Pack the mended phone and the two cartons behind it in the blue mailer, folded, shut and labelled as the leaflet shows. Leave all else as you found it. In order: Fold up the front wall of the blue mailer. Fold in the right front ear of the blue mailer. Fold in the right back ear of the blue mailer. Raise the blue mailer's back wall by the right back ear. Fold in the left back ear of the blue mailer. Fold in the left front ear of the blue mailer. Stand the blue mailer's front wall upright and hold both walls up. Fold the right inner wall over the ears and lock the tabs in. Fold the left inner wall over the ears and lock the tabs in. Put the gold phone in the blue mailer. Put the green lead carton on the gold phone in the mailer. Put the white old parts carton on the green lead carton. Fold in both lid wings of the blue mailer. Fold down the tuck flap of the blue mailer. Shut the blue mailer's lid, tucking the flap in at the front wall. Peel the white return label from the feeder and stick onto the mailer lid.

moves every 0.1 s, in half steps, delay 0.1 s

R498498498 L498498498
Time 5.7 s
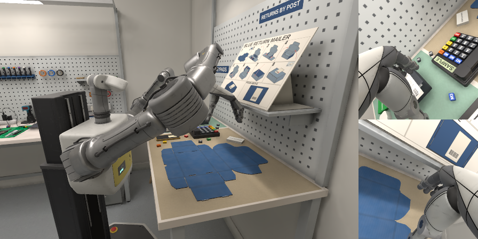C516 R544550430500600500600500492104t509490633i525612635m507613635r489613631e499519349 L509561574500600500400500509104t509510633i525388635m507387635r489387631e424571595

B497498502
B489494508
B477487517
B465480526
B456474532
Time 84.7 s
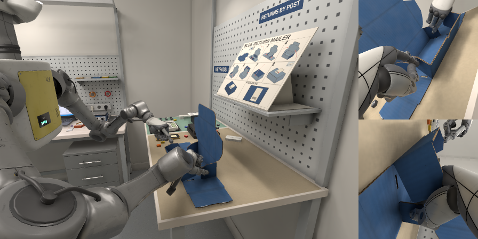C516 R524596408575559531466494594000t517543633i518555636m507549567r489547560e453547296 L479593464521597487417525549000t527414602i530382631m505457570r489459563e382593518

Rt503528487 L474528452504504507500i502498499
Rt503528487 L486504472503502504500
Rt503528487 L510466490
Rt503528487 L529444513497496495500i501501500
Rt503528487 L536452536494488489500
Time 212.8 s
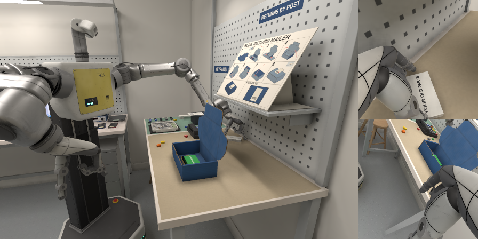C516 R436570358500600500561500580067t509494634i516607635m507547580r489543572e341495351 L582601506482590460407497537074t509511633i516388634m507453580r489457571e507501568

hold
hold
hold
L496500503
L497500505
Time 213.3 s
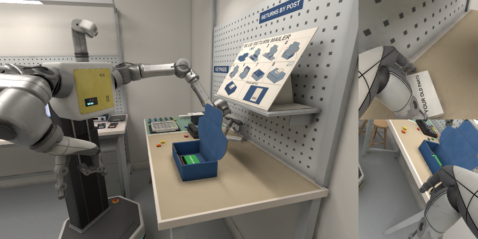C516 R436570358500600500561500579067t509494634i516607635m507547580r489543572e341495351 L582602506482590460407497536074t509511633i516388634m507453580r489457571e507501568

hold
L496498503
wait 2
Lt500499500i500501500
Lt501495501i500504501
Lt501493501i500505501
Lt501494501i500507501
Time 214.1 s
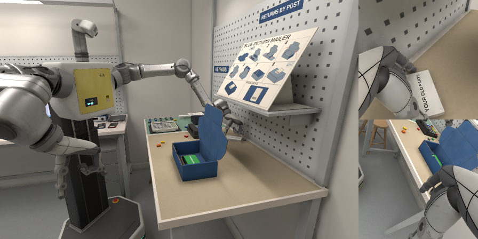C516 R436570358500600500561500579067t509494634i516607635m507547580r489543572e341495351 L582602506482590460407497536070t509507633i517391635m507453580r489457571e507501568

Lt501495500i500506500
Lt501496500i500505500
Lt501496500i500505500
Lt501494500i499506500
Li499506500
Lt500495501i500505501r500500499
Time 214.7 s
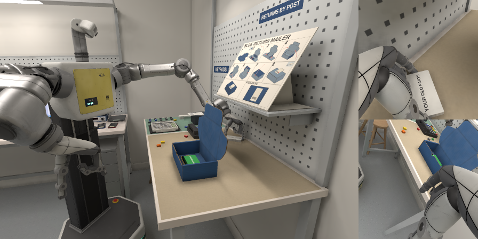C516 R436570358500600500561500579067t509494634i516607635m507547580r489543572e341495351 L582601506482590460407498536060t510501633i517398635m507453580r489457571e507501568

Lt500491501i500509501m500500497r500500497
Lt500490501i500510501
Lt500490501i500511501m500500496r500500497
Lt500489501m500500497r500500497
Lt500489501m500500497r500500497
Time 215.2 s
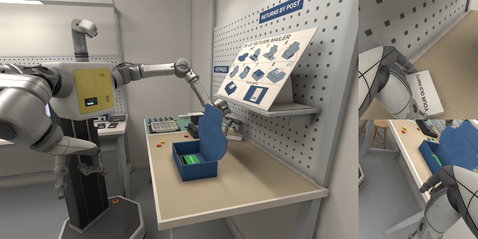C516 R436570358500600500561500579067t509494634i516607635m507547580r489543572e341495351 L582601506482590460407498536059t510500634i517399635m507453576r489456567e507501568

Lt500489501m500500497r500500497
Lt500490501m500500497r500499497
Lt499490501m500500497r500499497
L490488500t499490501m500500497r500499497
L479474498t499490501m500500497r500499498
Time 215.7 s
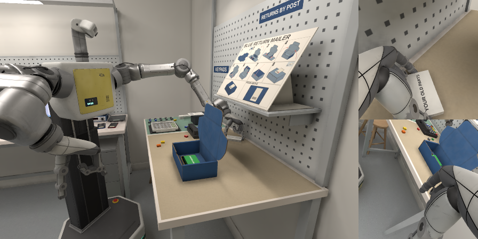C516 R436570358500600500561500579067t509494634i516607635m507547580r489543572e341495351 L582601506482590460407497536058t510500634i517399635m507452571r489455563e506501569

L463470489t499490501m500499497
L444478483t499490501r500498499
L428486477t499490501
L422486479498498500500t499490501
L413480481498496500500t499490500e472538565
